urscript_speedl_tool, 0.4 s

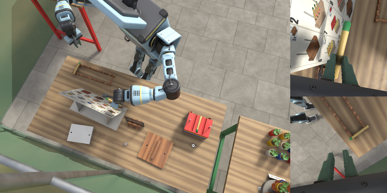R -529 1260 853, 0 100 0, -72 0 -69, 20. L -240 1321 424, -25 96 11, 43 0 90, 14. Base. Camera 1540, -3 94 33, 100 3 0

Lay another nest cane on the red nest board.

speedl(in_tool([-0.001, 0.000, 0.001, 0.00, 0.00, 0.00]), a=5) # right
rq_move(209) # right
speedl(in_tool([0.000, 0.000, 0.000, 0.00, 0.00, 0.00]), a=5) # left
rq_move(255) # left
set_base([-0.110, 0.061, 0.581])
